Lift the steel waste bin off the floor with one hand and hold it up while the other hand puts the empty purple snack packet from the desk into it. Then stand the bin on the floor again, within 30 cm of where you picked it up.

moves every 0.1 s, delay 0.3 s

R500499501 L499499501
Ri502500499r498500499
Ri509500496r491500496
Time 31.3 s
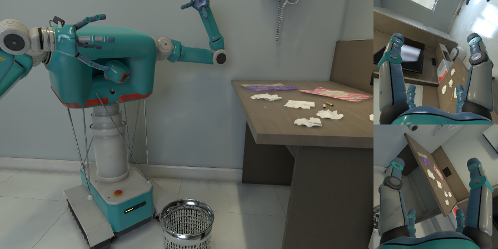C518 R440496436585507552552488416126t500427623i572500623m500572623r428500623e344544413 L514453520491510401409540513126t500573623i573500623m500427623r427500623e543513590

R499498500i512500494r488500494
Ri520500488r480500488
hold
Ri513500490r487500490
Ri506500495r494500495
hold
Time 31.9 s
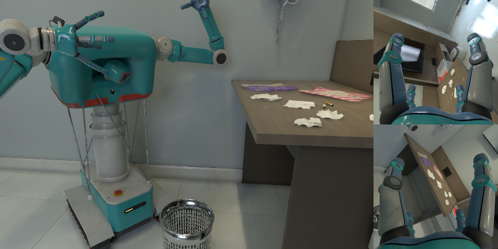C518 R440496436585507552552488416126t500427623i584500618m500572623r416500618e344544413 L514453520491511401409540513126t500573623i573500623m500427623r427500623e543513590

Ri503500498r497500498
R500502501 L500502500
R500510500i501500499r499500499e497508499 L501509499e503511493
R500519499e496516496 L502518498e505519489
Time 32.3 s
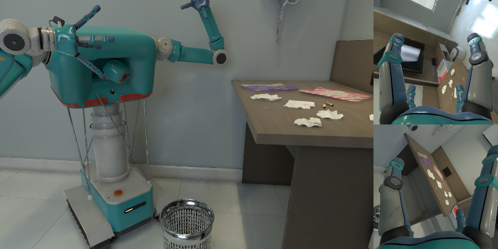C518 R440496436585507552552488416126t500427623i595500610m500572623r405500610e344543413 L514453520491510401409540513126t500573623i573500623m500427623r427500623e543513590

R501525499501500501500e496521496 L501524498501500501500e506524489
R500523500e496521497 L500524500e505525490
R499520501e497519497 L499520502e505522491
R499518501e497518496 L499518502e505519492
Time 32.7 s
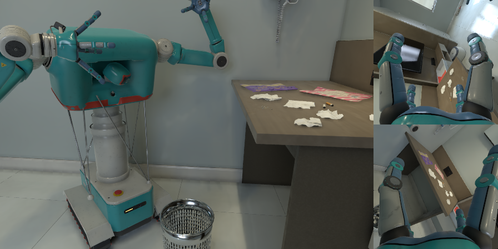C518 R440501435585507552552488416126t500427623i595500609m500572623r405500609e342547412 L515457519491511401409540513126t500573623i573500623m500427623r427500623e544518587

R499512502499500499500e499514493 L498512502499500499500e506513494
Re500507492 L497504503e505506495
R499498501
hold
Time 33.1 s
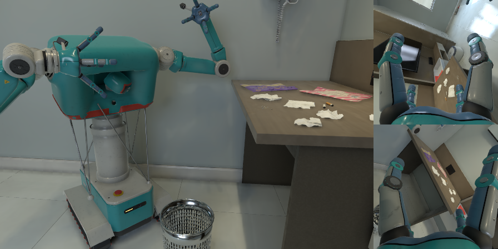C518 R440511435585507552552489415126t500427623i595500610m500572623r405500610e341556411 L515468519491511401409539513126t500573623i573500623m500427623r427500623e547528583

R499499501
hold
R500500501t500503500m500497500
R502506502498500501500t500512500m500489500 L502501499502498500500
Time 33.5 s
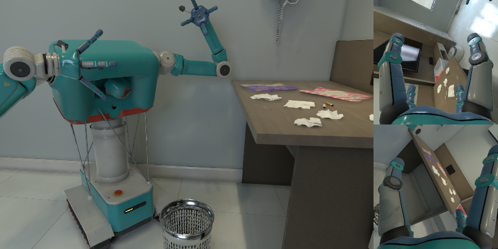C518 R440512436585507552552488416126t500427623i595500610m500572623r405500610e341557408 L514468520491510401409540513126t500573623i573500623m500427623r427500623e548528582

R503514503495499503500t500512500m500488500 L505503497504496501500
R505524504493499505500t500511500m500489500 L508505496507493502500
R508532505490499507500t500507499m500490499 L511507494509490502500
R510539507488498509500t500506500m500489500 L513507492511488503500
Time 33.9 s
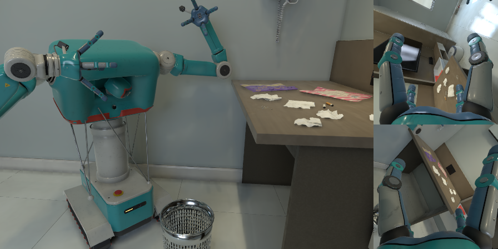C518 R440513436585508552552487416124t500431624i595500610m500569624r405500610e341557409 L514469519492512401409539512126t500573623i573500623m500427623r427500623e548528582

R511543508487497510500t500505500m500489500 L514509492513487504500
R511544507486498510500t500505500m500495500 L515509492513487503500
R511544507486498510500t500506500m500496500 L516509491513487503500
R512544508486498510500t500508500m500496500 L516510492512486504500
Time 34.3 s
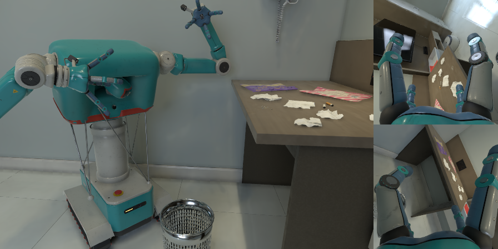C518 R444527438582524551556481419098t500444623i595500610m500555623r405500610e341557408 L519473516504524403406535504126t500573623i573500623m500427623r427500623e547523587

R512545508486498509500t500503500i501500499m500489499r500500499 L517510494512486504500
R511545508486498509500t500498500m500498500r499500499 L519510496513487503500
R511545508486498508500t500501500 L520511498513487503500
R511544508486497507500m500503500 L522511501512486504500
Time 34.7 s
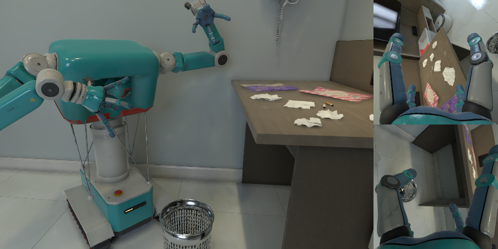C518 R449548441575546547562474426085t500450623i595500610m500548623r405500610e345556407 L527478512521543412405530492126t500573623i573500623m500427623r427500623e544512592

R511545508486497507500t500502500m500498500 L523511503511485504500
R511545509486497507500t500512499i499500500m500481497r500500499 L525512506512485503500
R511545509486497506500t500502500i502500498m500501500r497500498 L527513508512486504500
R511545509486497505500m500504500 L529513510511486504500
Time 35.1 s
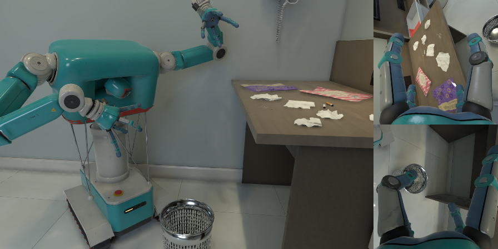C518 R454569444567563538568467434080t500452623i595500610m500545623r406500610e352559407 L536483511535560428406528478126t500573623i573500623m500427623r427500623e541502595

R511545509486497504500i503500497 L530513513511485503500
R511545509485496504500i503500497 L532514516511485504500
R511545509485496503500t500499500i503500497 L534514517510485504500
R511545509485496502500 L535515519510485503500
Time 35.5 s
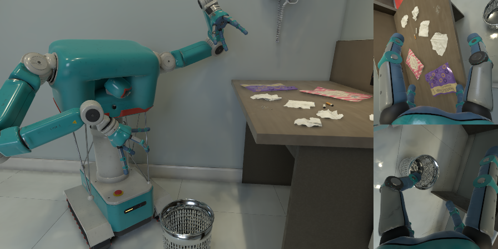C518 R459589447559576527574462445070t500457623i593500611m500540623r406500611e361565410 L548490515544574449411527463126t500573623i573500623m500427623r427500623e539497596

R510545509486496502500 L534515520511485503500
R510545509486495502500 L535515520511485504500
R510545509486495502500 L535514519510485504500
R510542509487496502500 L533513518510486503500
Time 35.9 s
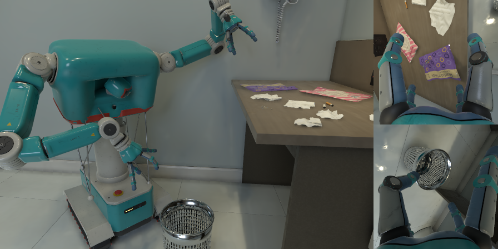C518 R464610451554583512579455459077t500455623i593500611m500545623r405500610e368572416 L563497522549583472420530448126t500573623i573500623m500427623r427500623e539496596

R508537508488496502500 L530512517509487502500
R506529506490497501500e514507514 L523509514507490502500
R505521504493498501500 L516506509504493502500
R503510502 L509503505502496501500
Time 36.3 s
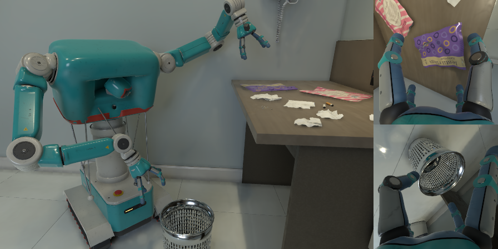C518 R468630454551586499583451475077t500455623i593500611m500545623r405500609e375579425 L579504531547588496431534437126t500573623i573500623m500427623r427500623e537491595

R500502501499500500500
hold
hold
hold
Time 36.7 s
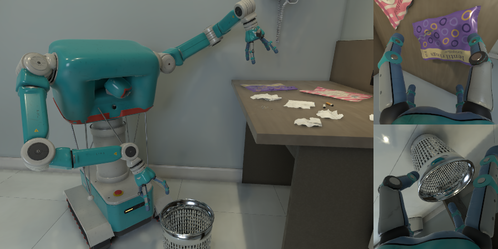C518 R470640455549587491585450483077t500455623i593500611m500545623r405500609e380581430 L587507535544589508437537432126t500573623i573500623m500427623r427500623e536485593

hold
L499497501
R500498500
hold
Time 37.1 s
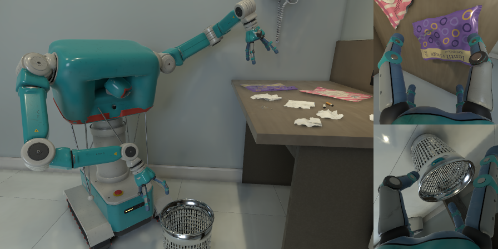C518 R470640456549587491585450483077t500455623i593500611m500545623r405500609e380581430 L587507535544589508437537432126t500573623i573500623m500427623r427500623e536485593

L499498500
hold
hold
R500506497500501500500 L505509503499500504500
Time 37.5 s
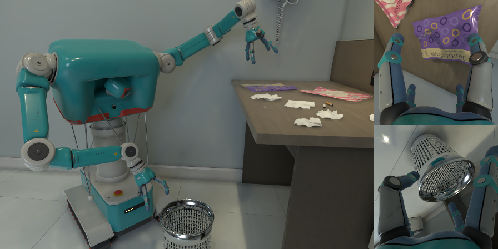C518 R470640456549587491585450483077t500455623i593500611m500545623r405500609e380581430 L586507536544589508437537432126t500573623i573500623m500427623r427500623e536485593

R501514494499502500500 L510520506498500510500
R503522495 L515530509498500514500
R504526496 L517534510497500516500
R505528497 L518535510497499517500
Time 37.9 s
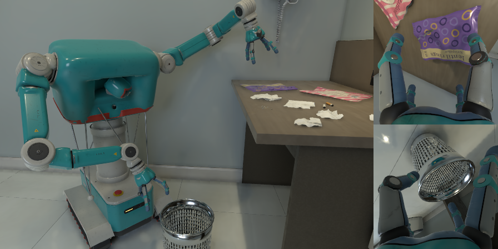C518 R470641455549587490585450482077t500455623i593500611m500545623r405500609e380581430 L587508536543590508436536432126t500573623i573500623m500427623r427500623e536486593

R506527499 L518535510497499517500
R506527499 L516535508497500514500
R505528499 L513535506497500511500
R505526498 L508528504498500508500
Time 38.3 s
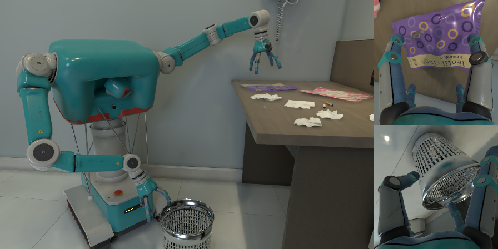C518 R472653453549587489585450482077t500455623i593500611m500545623r405500609e382584434 L594524539520598504430517430126t500573623i573500623m500427623r427500623e536483591

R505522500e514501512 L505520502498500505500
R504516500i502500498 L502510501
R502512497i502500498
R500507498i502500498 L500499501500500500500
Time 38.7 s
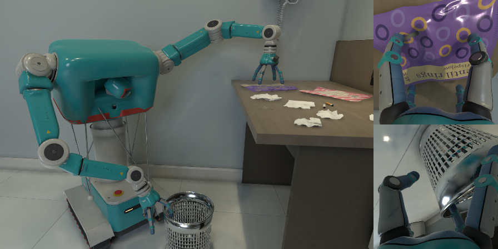C518 R474665452549587489585450482077t500455623i594500610m500545623r405500609e386586441 L599538541502600501429503430126t500573623i573500623m500427623r427500623e538481581

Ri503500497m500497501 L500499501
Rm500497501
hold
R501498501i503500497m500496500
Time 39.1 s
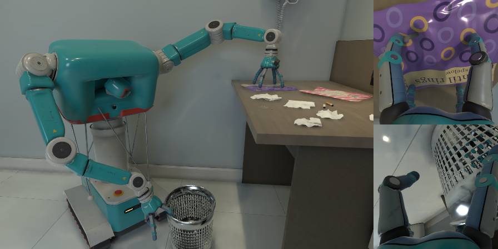C518 R476671452549587489585450483080t500455623i596500609m500548623r405500609e390586444 L600542541500600500428500430126t500573623i573500623m500427623r427500623e538482580

R502498504500498500500
R503499508500495500500i503500496
R504499511500493500500i502500498
R505499513500491500500i502500498
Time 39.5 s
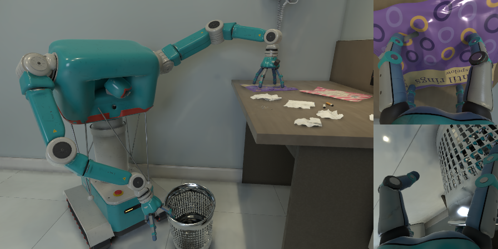C518 R476671452549587489585450482079t500455623i596500609m500547624r405500609e390586444 L600542541500600500428500430126t500573623i573500623m500427623r427500623e538482580

R505499514500490501500i501500498
R505499515500490501500i501500497
R504499514501490500500
R504499514501490500500i502500496
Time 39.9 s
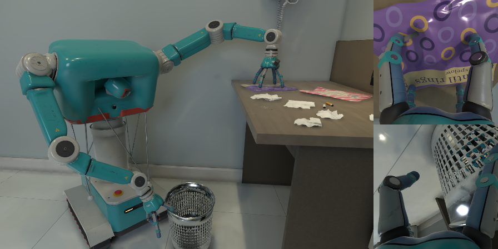C518 R478671457550586494586450491077t500455623i597500608m500545623r405500609e393585444 L600542541500600500428500430126t500573623i573500623m500427623r427500623e538482580

R505499514500490500500i503500496
R506498515500490500500m500500499
R505498515500490500500i503500497m500501500
R505498514500490500500m500502500
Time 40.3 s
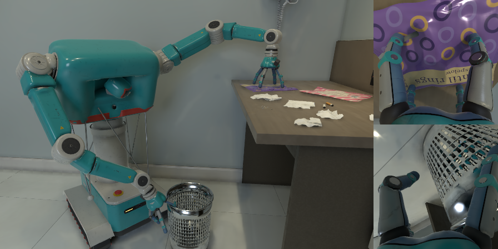C518 R480671463549587502587451505077t500455623i595500610m500545623r405500609e397583445 L600542541500600500428500430126t500573623i573500623m500427623r427500623e538482580

R504499513501491500500
R503499510501493500500i502500498
R501498506500496500500
R500498503
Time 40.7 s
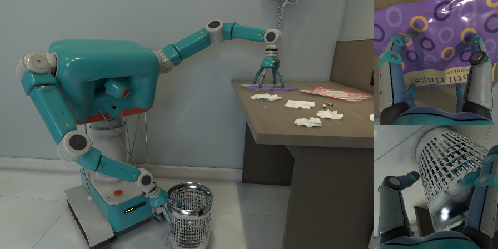C518 R482671470548587510585451518077t500455623i595500610m500545623r405500609e402581446 L600542541500600500428500430126t500573623i573500623m500427623r427500623e538482580

hold
hold
hold
L499501501
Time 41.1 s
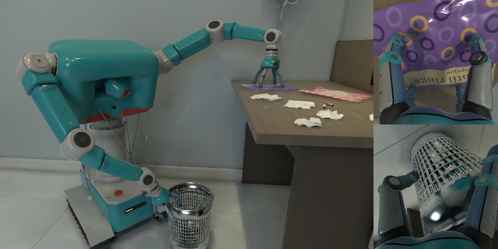C518 R483671473548587514584450523078t500455623i595500610m500545623r405500609e404580447 L600542541500600500428500430126t500573623i573500623m500427623r427500623e538482580

L499503501
L500504501
L500504500
L500504500
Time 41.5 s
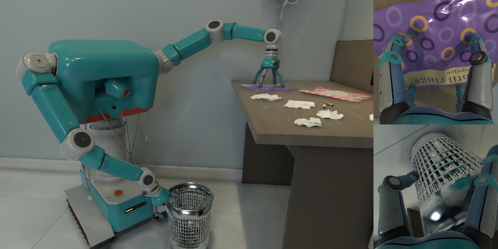C518 R483671473548587513584450523078t500455623i595500610m500545623r405500609e404580447 L600542541500600500428500430126t500573623i573500623m500427623r427500623e538482580

L499505501
L500499501
hold
L499499501
